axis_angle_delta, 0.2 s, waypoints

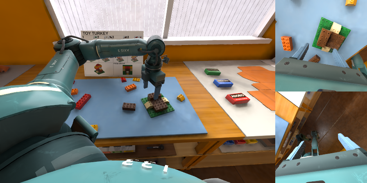R 359 -319 300, 0 0 -100, 0 -100 0, 110. L 433 235 87, 0 0 -100, -41 -91 0, 80. Base. Head 38 41. Camera 96 52 416, 59 46 -66, 61 -79 0

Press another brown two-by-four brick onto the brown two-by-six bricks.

left position: -5.2 3.0 0.1; rotation: -0.01 0.00 1.00 31.9
base: 0.0 0.0 0.0
head: -0.9 0.0
